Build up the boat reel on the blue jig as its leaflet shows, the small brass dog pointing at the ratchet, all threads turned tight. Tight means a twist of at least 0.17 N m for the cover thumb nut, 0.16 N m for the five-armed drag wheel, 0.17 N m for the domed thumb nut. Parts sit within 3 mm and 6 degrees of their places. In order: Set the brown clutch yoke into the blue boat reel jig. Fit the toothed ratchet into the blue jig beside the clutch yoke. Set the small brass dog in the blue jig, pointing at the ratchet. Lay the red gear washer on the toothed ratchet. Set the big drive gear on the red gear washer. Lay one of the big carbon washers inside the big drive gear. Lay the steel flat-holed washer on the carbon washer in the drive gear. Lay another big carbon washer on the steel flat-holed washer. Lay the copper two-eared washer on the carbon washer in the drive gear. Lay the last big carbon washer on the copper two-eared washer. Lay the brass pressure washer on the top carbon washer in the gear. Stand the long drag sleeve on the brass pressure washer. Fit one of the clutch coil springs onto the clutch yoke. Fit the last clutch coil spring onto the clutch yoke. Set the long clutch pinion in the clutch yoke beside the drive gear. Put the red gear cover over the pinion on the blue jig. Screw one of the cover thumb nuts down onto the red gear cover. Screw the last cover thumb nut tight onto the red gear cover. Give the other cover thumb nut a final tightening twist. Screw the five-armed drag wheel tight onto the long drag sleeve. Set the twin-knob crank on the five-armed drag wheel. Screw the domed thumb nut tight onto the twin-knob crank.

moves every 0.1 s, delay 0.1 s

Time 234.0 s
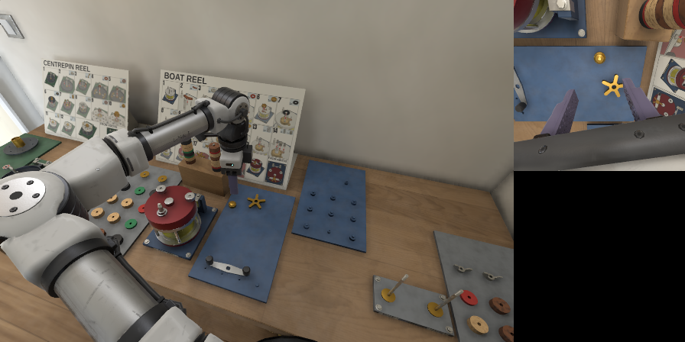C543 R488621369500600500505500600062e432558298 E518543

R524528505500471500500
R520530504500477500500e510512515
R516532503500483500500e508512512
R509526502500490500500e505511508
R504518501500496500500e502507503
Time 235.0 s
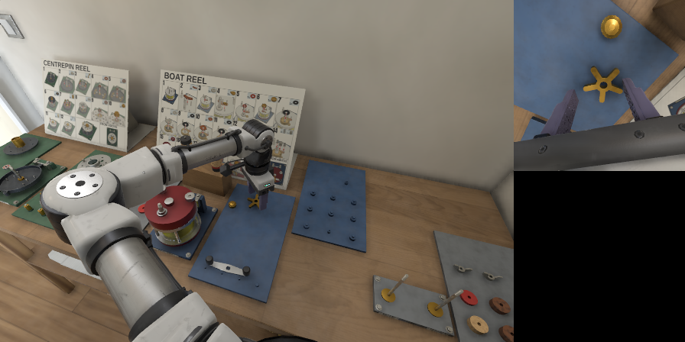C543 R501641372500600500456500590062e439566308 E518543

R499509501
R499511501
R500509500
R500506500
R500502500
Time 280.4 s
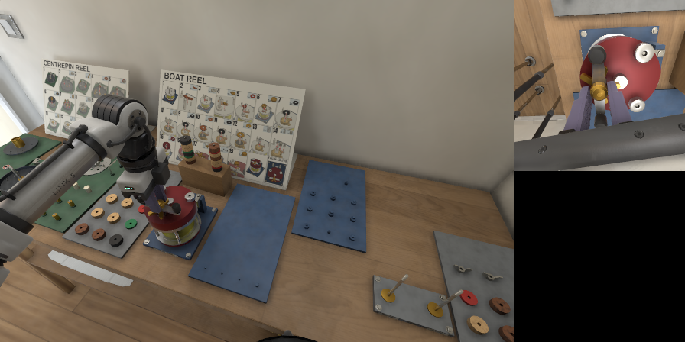C543 R444610342500600500525500597023e416566258 E518543

R499500500500558500500e499507500
R499500500500558500500e499509501
R499500500500554500500
R499500500501534500500e500504501
hold
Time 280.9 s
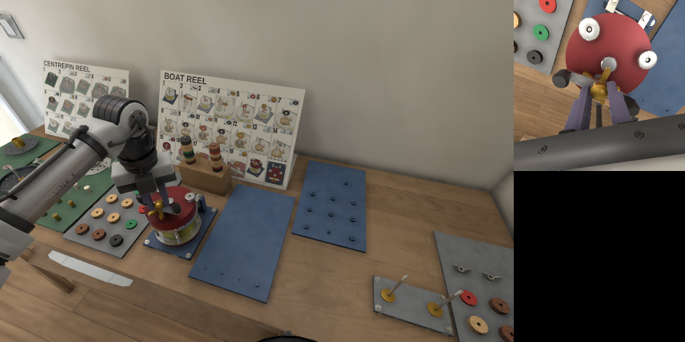C543 R444610342500600500597500525023e415568258 E518543

R499500500500502500500
hold
hold
R499500500500499500510
R499500500500499500507
hold
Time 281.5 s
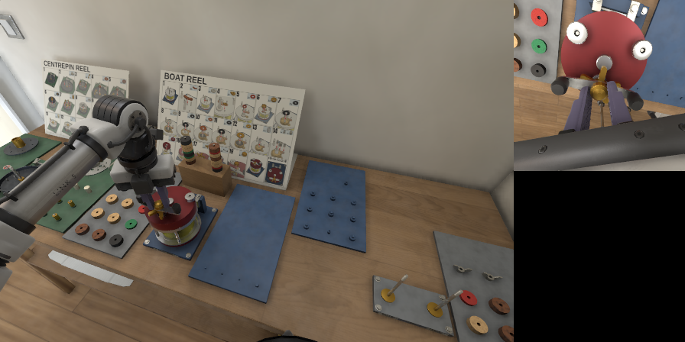C543 R444610342500600500599500514023e415568258 E518543

hold
R500500500500496500500
R501500500500477500500
R501500500500456500500e501492500
R500500500500446500500
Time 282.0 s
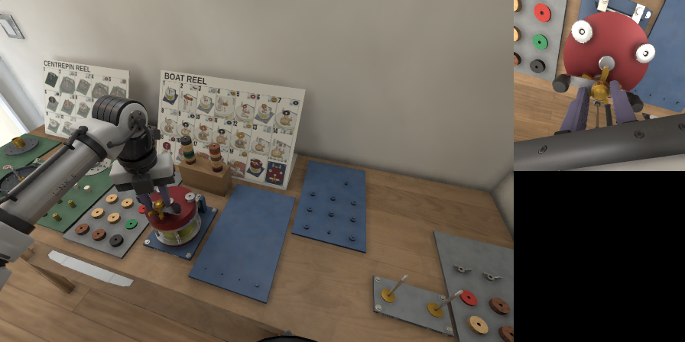C543 R444610342500600500596500528030e415568258 E518543

R500500500500444500500e501490498
R500500500500444500500
R500500500500444500500e501491498
R500500500500444500500
R500500500500444500500e502488499
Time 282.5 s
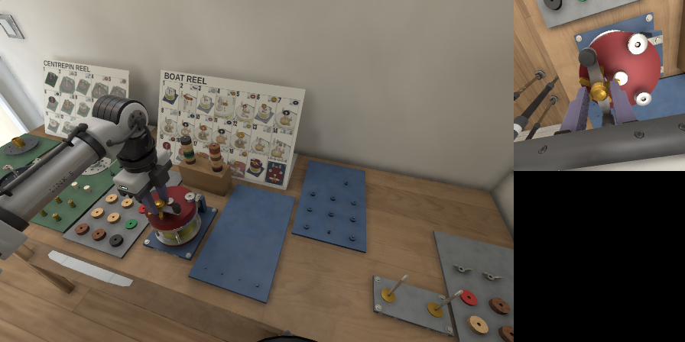C543 R444610342500600500525500597030e416563257 E518543

R500500500500444500500
R500499500500444500500e502488498
R500500500500444500500
R500500500500444500500e503487499
R500500500500444500500
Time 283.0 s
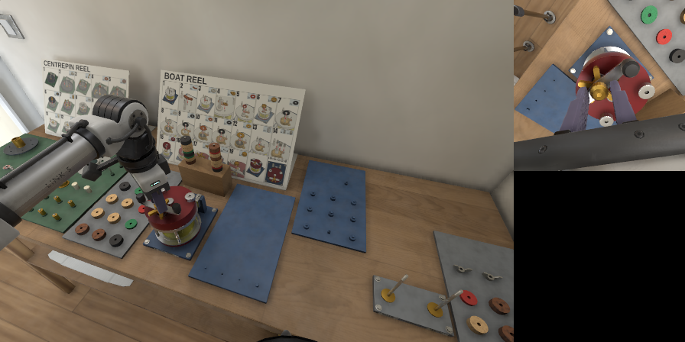C543 R444610342500600500429500570030e417557256 E518543

R500499500500444500500e504484499
R500500500500444500500
R500500501500444500500e504485499
R500500500500444499500
R500500500500444499500e502494500
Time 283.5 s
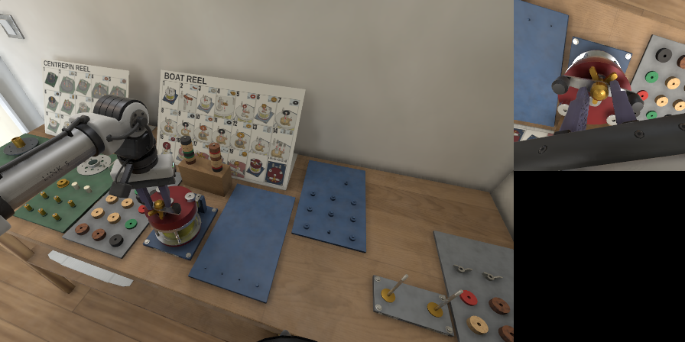C543 R444610342500600500404500474030e419549255 E518543

R500500500500444500500e500500500
R500500500500444500500
R500500500500444500500e499503500
R500500500500444500500
R500500500500444500500
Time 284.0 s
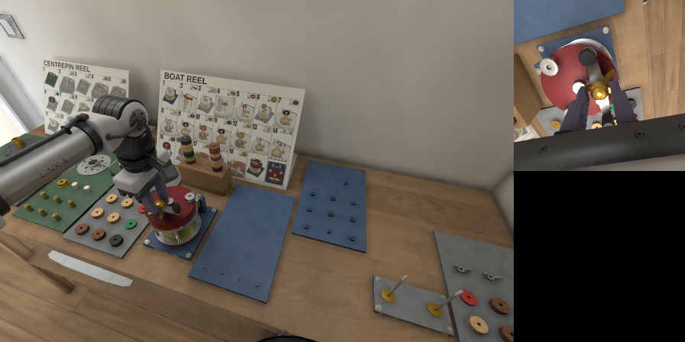C543 R443610342500600500475500403030e419548255 E518543

R500500500500448500500e499503500
R500500500500468500500
R500500500500488500500
R500500500
hold
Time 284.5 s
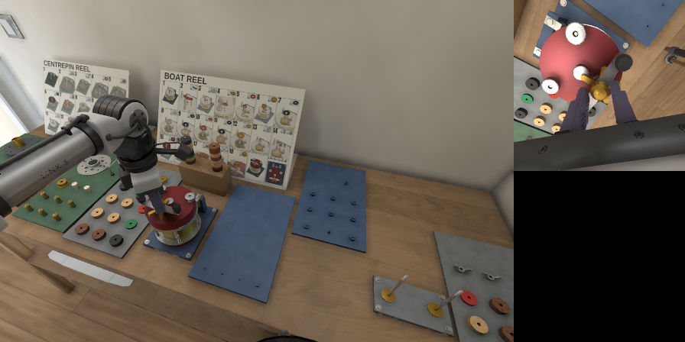C543 R444610342500600500544500410030e419548255 E518543

R500500500500501500470
hold
hold
hold
hold
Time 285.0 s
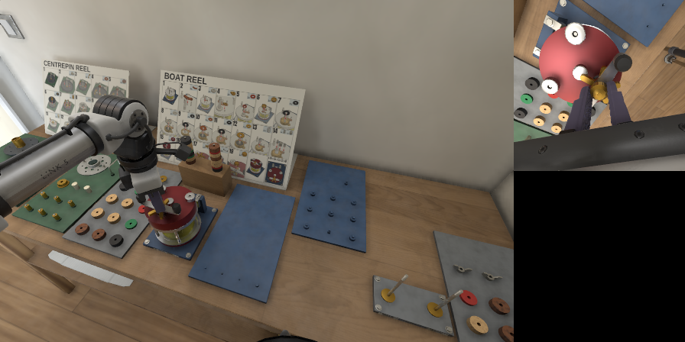C543 R444610342500600500544500410021e419548255 E518543

hold
R500500500500504500500
R500500500500523500500
R500500500500544500500
R500500500500554500500e496515501
R500500500500555500500
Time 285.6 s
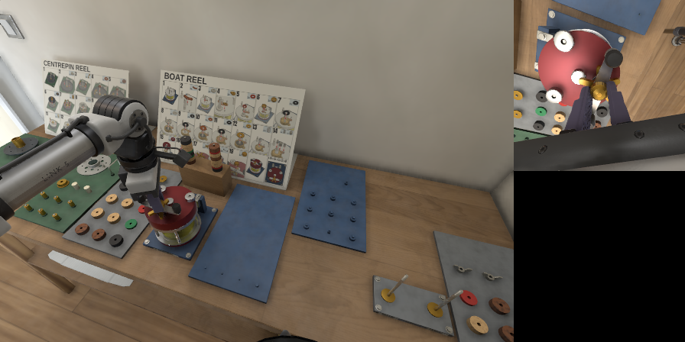C543 R444610342500600500512500401021e418552255 E518543

R500500500500556500500e497513501
R500500500500556500500
R500500500500556500500e498511502
R500500500500556500500
R499500500500556500500e498510500
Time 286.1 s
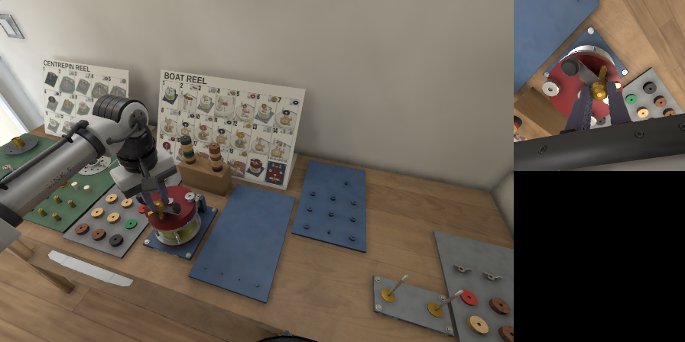C543 R444610342500600500420500440021e417559256 E518543

R499500500500556500500
R500500500500556500500e499508502
R500500500500556500500
R500500500500556500500e499508501
R499500500500556500500
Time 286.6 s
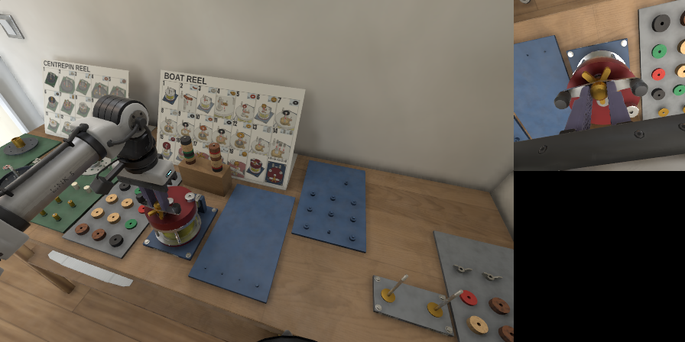C543 R444610342500600500408500539021e416564257 E518543

R499500500500556500500e500503501
R499500500500556500500e501490498
R499500500500556500500e501491499
R499500500500556500500
R499500500500556500500e499509501
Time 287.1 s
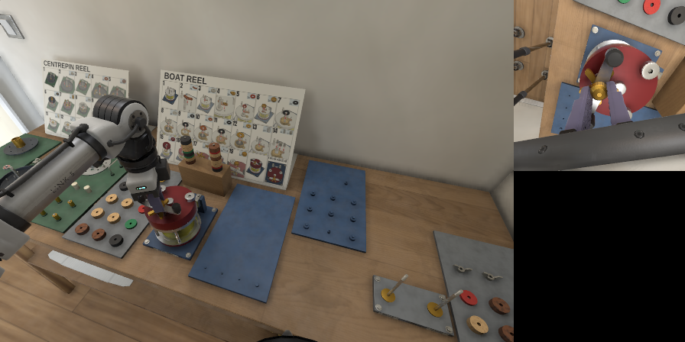C543 R444610342500600500488500599021e416564257 E518543

R499500500500556500500e499507500
R499500500500556500500e501491499
R499500500500556500500e501490498
R499500500500556500500e500499499
R499500500500552500500
